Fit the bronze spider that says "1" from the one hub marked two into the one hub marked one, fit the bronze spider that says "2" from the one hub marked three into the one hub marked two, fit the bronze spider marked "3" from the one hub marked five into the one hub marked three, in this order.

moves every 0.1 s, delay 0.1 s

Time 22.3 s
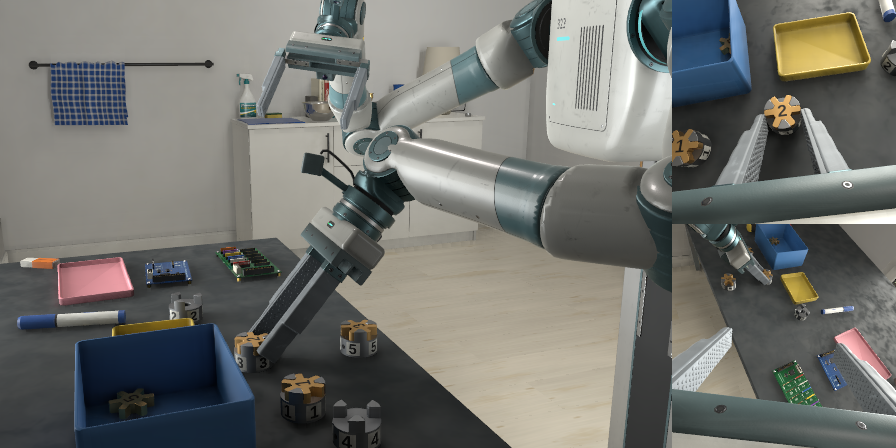C514 R485526526474566429403487522128e516541633 L477585434439577481470500595043e574535384

L501495500
L501491500
L500487500
L500486501
L501486501
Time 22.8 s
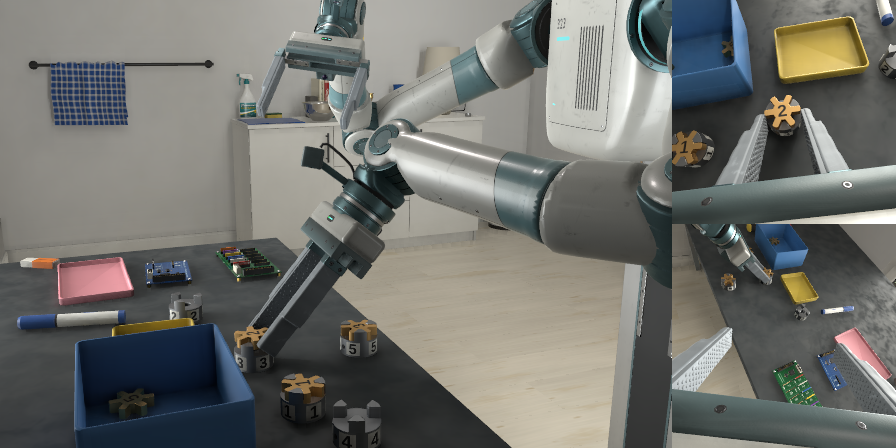C514 R485526526474566429403487522128e516541633 L477582434439577481470500595043e574534383

L501486501
hold
L501494500
L501497500
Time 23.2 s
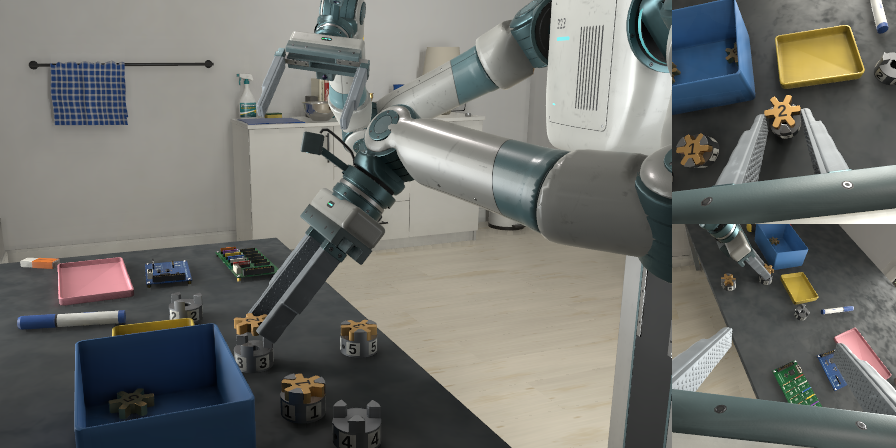C514 R485526526474566429403487522128e516541633 L477579434439577481470500595043e573533383

hold
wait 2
L498492504
L494485509
L486477520
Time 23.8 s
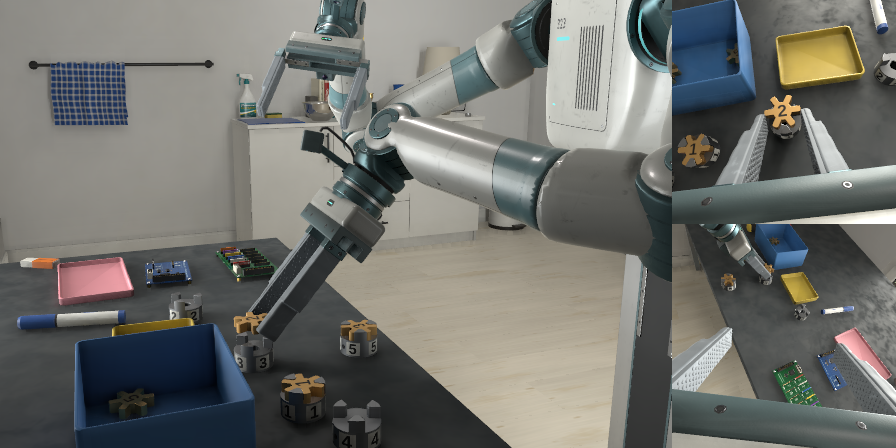C514 R485526526474566429403487522128e516541633 L476578434439577481470500595043e573533383

L478475531500499501500
L469478543500498501500e449502536
L464484552500497500500e443504546
L460491556500496500500e442505553
